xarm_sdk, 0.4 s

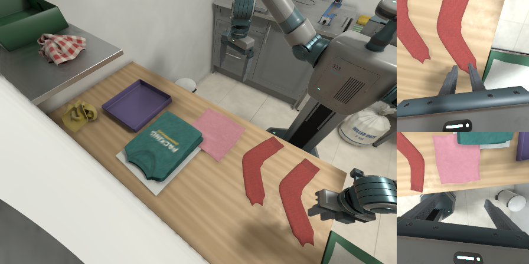R 489 -351 322, 0 0 -100, 0 -100 0, 128. L 645 268 151, 0 0 -100, -54 84 0, 30. Base. Camera 1041 104 839, -34 -45 -82, -79 62 -1
right.set_servo_cartesian([489.5, -351.1, 322.2, -179.9, 0.1, -0.1])
right.set_gripper_position(850)
left.set_servo_cartesian([645.4, 268.1, 151.1, 179.8, 0.0, -147.5])
left.set_gripper_position(202)
base.move(0.0, 0.0, 0.0)

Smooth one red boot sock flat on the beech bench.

right.set_servo_cartesian([489.7, -350.9, 322.1, -180.0, 0.1, -0.1])
left.set_servo_cartesian([633.6, 312.9, 47.5, 179.7, -0.1, -126.0])
